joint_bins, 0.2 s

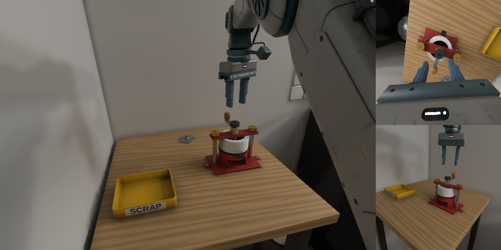R joints -1 38 -21 62 13 82 140, 660 -107 224, -1 0 -100, -38 93 0, 46. Torso joints 453. Camera 123 159 407, 90 -18 -41, -22 -98 -4

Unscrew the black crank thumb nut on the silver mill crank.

127 128 128 137 128 120 128 107 128
